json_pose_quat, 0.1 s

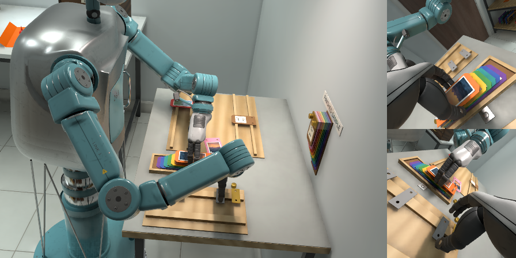R 481 -234 44, 0 1 -100, 3 100 1, 66, tips 15 7 125, 21 87 126, 4 87 126. L 394 -102 44, 0 0 -100, 0 100 0, 55, tips 15 -13 124, 21 -83 125, 4 -83 125. Base. Camera 390 -1080 808, 0 83 -56, 100 5 7
{"right": {"position": [0.481, -0.234, 0.044], "rotation": [0.000, -0.015, -1.000, -0.005], "gripper": 0.066, "thumb": [0.015, 0.007, 0.125], "index": [0.021, 0.087, 0.126], "middle": [0.004, 0.087, 0.126]}, "left": {"position": [0.394, -0.102, 0.044], "rotation": [0.002, 0.000, 1.000, 0.000], "gripper": 0.055, "thumb": [0.015, -0.013, 0.124], "index": [0.021, -0.083, 0.125], "middle": [0.004, -0.083, 0.125]}, "base": [0.000, 0.000, 0.000]}

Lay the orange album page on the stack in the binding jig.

{"right": {"gripper": 0.065, "middle": [0.004, 0.087, 0.125]}, "left": {"position": [0.394, -0.102, 0.037], "gripper": 0.041, "thumb": [0.015, -0.016, 0.124], "index": [0.021, -0.081, 0.125], "middle": [0.004, -0.081, 0.125]}}
